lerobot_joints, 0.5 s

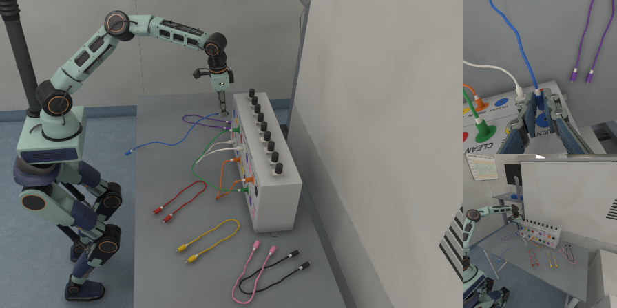R joints -23 46 -56 68 41 77 -28, 650 -65 1029, 14 1 -99, 1 100 1, 13. Torso joints 308. Base. Camera 396 -1431 1972, 16 75 -64, 98 -17 5
{"j1.pos": -22.9, "j2.pos": 46.2, "j3.pos": -56.4, "j4.pos": 67.9, "j5.pos": 41.4, "j6.pos": 77.0, "j7.pos": -28.2, "grip.pos": 10, "t1.pos": 307.8, "forward.pos": 0.0, "left.pos": 0.0, "turn_left.pos": 0.0}

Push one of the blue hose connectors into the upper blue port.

{"j1.pos": -21.8, "j2.pos": 47.0, "j3.pos": -56.0, "j4.pos": 65.5, "j5.pos": 41.5, "j6.pos": 78.1, "j7.pos": -27.6, "grip.pos": 5, "t1.pos": 307.8, "forward.pos": 0.0, "left.pos": -0.3, "turn_left.pos": 0.0}
